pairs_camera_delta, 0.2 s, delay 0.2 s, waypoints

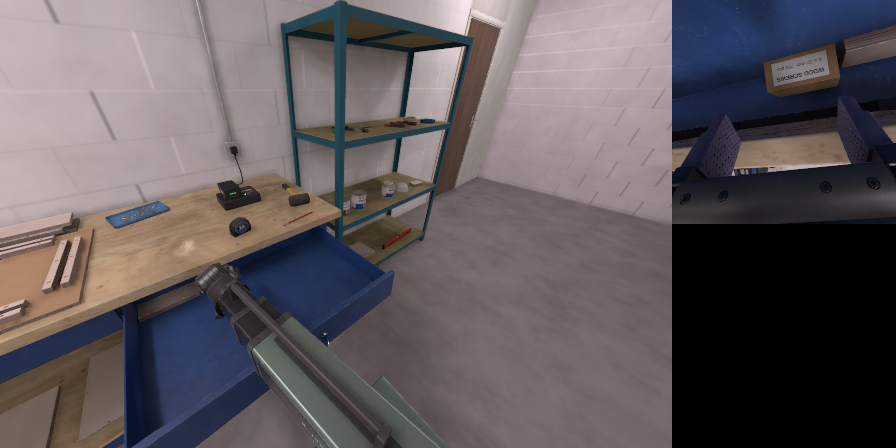R -390 187 758, -37 22 90, -87 25 -42, 94. Base. Camera 1406, 0 -85 -52

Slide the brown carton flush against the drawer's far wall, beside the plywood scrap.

position x=+0 y=-22 z=-13 rotation rx=-0.6 ry=+0.2 rz=-0.3 | base forward=+0 left=+0 turn_left=+0.0
